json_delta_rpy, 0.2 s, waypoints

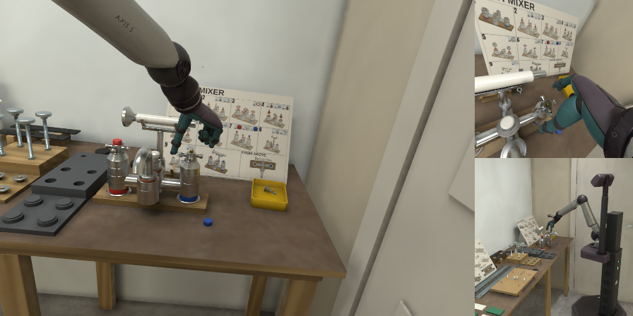R 639 -15 170, 15 21 -97, 89 -46 4, 90, tips 15 -6 124, 23 98 127, 6 99 125, -10 40 66, -21 39 59. Base. Camera 35 -284 407, 90 23 -36, 29 -95 12

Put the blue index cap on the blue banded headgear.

{"arm": {"position": {"x": -29.8, "y": -40.3, "z": -7.7}, "rotation": {"roll": -1.1, "pitch": 0.5, "yaw": -5.5}, "grip": 0.73, "thumb": {"thumb_x": 0.0, "thumb_y": 13.0, "thumb_z": 0.0}, "index": {"index_x": 0.0, "index_y": -7.0, "index_z": -2.0}, "middle": {"middle_x": 0.0, "middle_y": -12.0, "middle_z": 0.0}, "ring": {"ring_x": -0.1, "ring_y": 0.0, "ring_z": 0.1}, "little": {"little_x": 0.3, "little_y": 0.0, "little_z": 0.0}}}
